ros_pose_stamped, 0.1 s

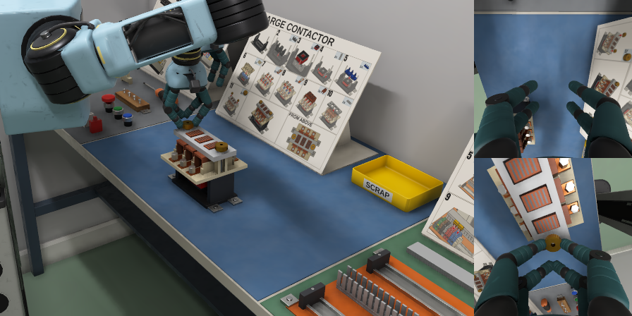R 327 -9 139, 0 9 -100, -100 5 0, 17, tips 19 -16 130, 19 17 130, -19 5 127, -19 -5 127. L 412 133 162, 0 0 -100, 96 28 0, 45, tips 19 31 131, 19 -30 131, -19 -30 131, -19 30 131. Base. Camera 8 -1178 681, 31 83 -47, 94 -34 3
right_pose: {position: {x: 0.3272, y: -0.0086, z: 0.1390}, orientation: {x: -0.689, y: 0.724, z: 0.030, w: 0.032}}
right_gripper: {position: 0.0172}
right_thumb: {thumb_x: 0.0186, thumb_y: -0.0165, thumb_z: 0.1298}
right_index: {index_x: 0.0186, index_y: 0.0170, index_z: 0.1304}
right_middle: {middle_x: -0.0186, middle_y: 0.0047, middle_z: 0.1272}
right_ring: {ring_x: -0.0186, ring_y: -0.0051, ring_z: 0.1273}
left_pose: {position: {x: 0.4123, y: 0.1328, z: 0.1615}, orientation: {x: -0.598, y: -0.801, z: 0.000, w: 0.000}}
left_gripper: {position: 0.0448}
left_thumb: {thumb_x: 0.0187, thumb_y: 0.0306, thumb_z: 0.1308}
left_index: {index_x: 0.0186, index_y: -0.0304, index_z: 0.1315}
left_middle: {middle_x: -0.0186, middle_y: -0.0301, middle_z: 0.1310}
left_ring: {ring_x: -0.0186, ring_y: 0.0301, ring_z: 0.1311}
base: {forward: 0.0000, left: 0.0000, turn_left: 0.000}

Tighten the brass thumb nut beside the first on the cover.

right_pose: {position: {x: 0.3377, y: -0.0127, z: 0.1396}, orientation: {x: -0.436, y: 0.899, z: 0.019, w: 0.039}}
right_gripper: {position: 0.0025}
right_thumb: {thumb_x: 0.0187, thumb_y: 0.0078, thumb_z: 0.1176}
right_index: {index_x: 0.0186, index_y: -0.0192, index_z: 0.1086}
right_middle: {middle_x: -0.0186, middle_y: -0.0207, middle_z: 0.1094}
right_ring: {ring_x: -0.0186, ring_y: 0.0204, ring_z: 0.1095}
left_pose: {position: {x: 0.4125, y: 0.1327, z: 0.1614}, orientation: {x: -0.598, y: -0.801, z: 0.000, w: 0.001}}
left_gripper: {position: 0.0443}
left_thumb: {thumb_x: 0.0187, thumb_y: 0.0303, thumb_z: 0.1307}
left_index: {index_x: 0.0186, index_y: -0.0301, index_z: 0.1314}
left_middle: {middle_x: -0.0186, middle_y: -0.0302, middle_z: 0.1309}
left_ring: {ring_x: -0.0186, ring_y: 0.0302, ring_z: 0.1310}
